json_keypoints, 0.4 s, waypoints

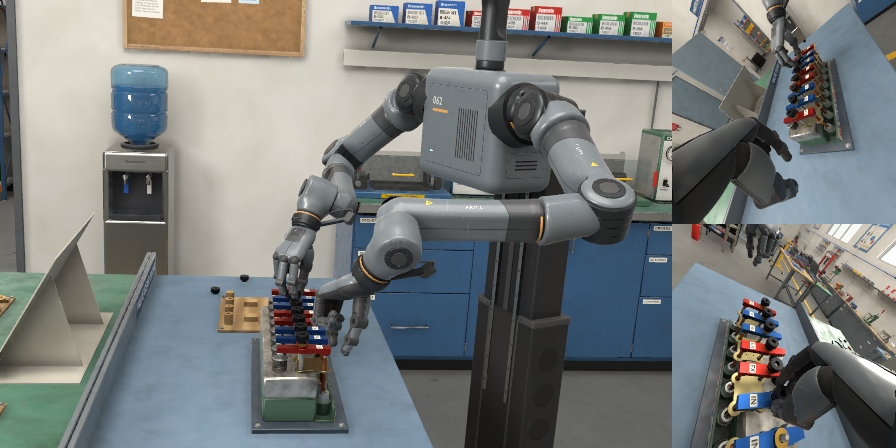R 448 -80 179, -1 0 -100, 82 57 -1, 17, tips 17 31 123, 25 65 125, 6 64 124, -13 40 61. L 539 299 217, 17 4 -98, -25 97 0, 13, tips 16 -26 123, 25 -67 125, 6 -43 74, -13 -40 67. Base. Camera 1129 1417 719, -44 -87 -23, -89 45 5
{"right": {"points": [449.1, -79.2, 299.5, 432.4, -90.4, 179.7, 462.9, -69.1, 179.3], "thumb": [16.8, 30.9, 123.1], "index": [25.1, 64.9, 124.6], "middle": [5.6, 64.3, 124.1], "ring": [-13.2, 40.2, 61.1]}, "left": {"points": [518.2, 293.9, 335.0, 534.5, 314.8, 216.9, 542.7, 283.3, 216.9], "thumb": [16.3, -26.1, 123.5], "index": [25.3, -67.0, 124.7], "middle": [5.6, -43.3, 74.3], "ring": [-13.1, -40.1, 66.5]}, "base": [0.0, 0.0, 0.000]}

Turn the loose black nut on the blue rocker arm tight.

{"right": {"points": [450.9, -77.7, 299.0, 439.4, -76.6, 179.1, 461.2, -80.8, 179.0], "thumb": [17.7, 41.3, 120.1], "index": [25.1, 59.6, 123.1], "middle": [5.6, 59.3, 122.6], "ring": [-13.2, 41.3, 57.6]}, "left": {"points": [518.3, 294.6, 334.9, 534.5, 315.7, 216.7, 542.8, 283.8, 216.8], "thumb": [16.4, -26.1, 123.5], "index": [25.2, -66.6, 124.7], "middle": [5.6, -43.3, 74.5], "ring": [-13.2, -40.4, 66.2]}, "base": [-0.1, 0.0, 0.000]}
